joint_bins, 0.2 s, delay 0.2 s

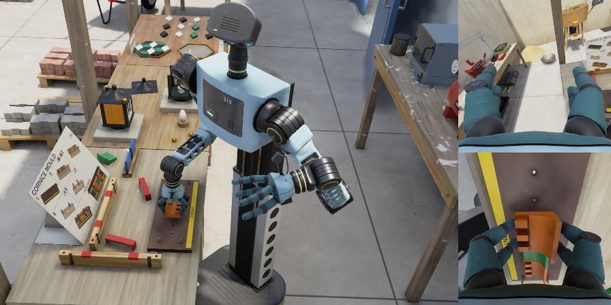R joints -32 -6 -16 115 -14 -84 57, 244 -129 72, 1 -1 -100, 71 -70 1, 52, tips 19 -34 130, 19 35 131, -19 35 131, -19 -34 131. L joints -18 38 65 133 -76 75 -134, 386 368 579, 82 -52 -23, -57 -75 -33, 112, tips 19 66 131, 19 -66 131, -19 -66 131, -19 66 131. Torso joints 872. Base. Camera 993 926 1368, -56 -56 -62, -73 69 3

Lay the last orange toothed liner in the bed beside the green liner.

130 128 129 121 129 134 128 85 128 128 128 128 128 128 128 128 128 128 128 128 128 128 128 128 128 128 128 255 128 128 128 128 128 128 128 128 128 128 128 128 128 128 128 128
